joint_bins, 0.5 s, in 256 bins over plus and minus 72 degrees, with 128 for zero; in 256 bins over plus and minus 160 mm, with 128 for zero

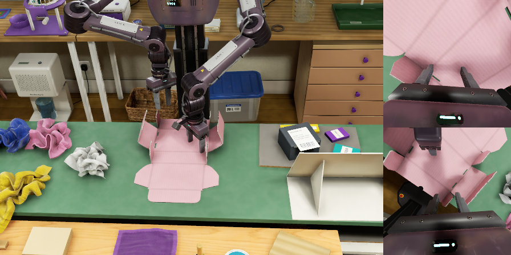R joints 84 28 -109 118 -72 -26 134, 371 -72 125, 20 1 -98, 69 -71 13, 40. L joints 75 13 -113 71 -61 -6 100, 481 62 15, 0 0 -100, -77 -64 0, 68. Torso joints 820. Base. Camera 1765 204 1203, -76 -9 -65, -8 100 -5

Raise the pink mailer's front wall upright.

122 102 105 127 137 94 108 94 128 128 128 128 128 128 128 158 128 128 128 128
